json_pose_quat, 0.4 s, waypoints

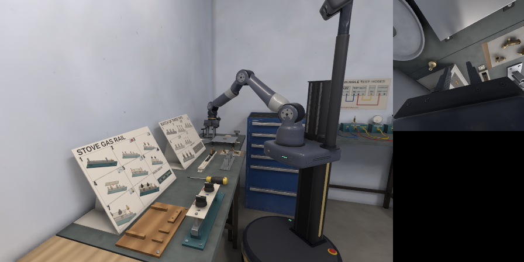R 322 -496 94, 16 15 -98, -65 76 1, 39. Base. Camera 951 833 438, -35 -91 -20, -93 36 -2
{"arm": {"position": [0.322, -0.496, 0.094], "rotation": [0.101, -0.347, 0.931, 0.041], "gripper": 0.039}, "base": [0.000, 0.000, 0.000]}

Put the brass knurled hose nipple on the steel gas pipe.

{"arm": {"position": [0.386, -0.569, 0.055], "rotation": [0.119, -0.419, 0.899, 0.054]}}
